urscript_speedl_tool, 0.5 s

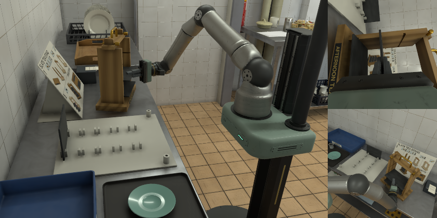R -162 504 1385, -83 1 -56, -1 -100 0, 6. Base. Camera 650, 1 45 89, 100 -2 0

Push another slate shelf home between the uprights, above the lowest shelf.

speedl(in_tool([-0.006, -0.001, 0.009, 0.01, 0.00, 0.00]), a=5)
rq_move(255)
set_base([0.000, 0.000, 0.000])
